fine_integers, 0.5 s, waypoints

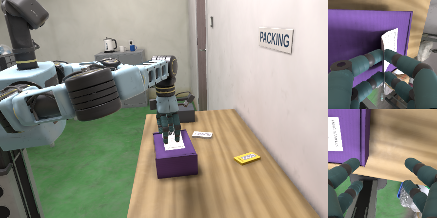R 475 -171 199, 0 0 -100, -1 -100 0, 60, tips 19 -38 131, 19 38 131, -19 39 131, -19 -38 131. L 526 20 128, -9 -71 -70, -9 -69 72, 0, tips 19 7 130, 19 -5 129, -19 -3 129, -19 8 130. Base. Camera 322 -915 548, 18 93 -33, 97 -21 -7
47469,-17054,19886,31411,-88,11,5994,1872,-3809,13124,1857,3805,13087,-1857,3879,13084,-1857,-3777,13073,52631,2001,12765,23379,-1499,-657,0,1865,666,12987,1857,-471,12884,-1857,-328,12932,-1857,787,13034,0,0,0

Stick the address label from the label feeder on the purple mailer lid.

47473,-17132,19875,31407,-88,16,6030,1871,-3824,13124,1857,3831,13089,-1857,3841,13083,-1857,-3807,13074,52769,2207,11452,25824,-1555,-460,0,1864,-395,12421,1857,362,12553,-1857,572,12532,-1857,-1313,11734,6,-4,1
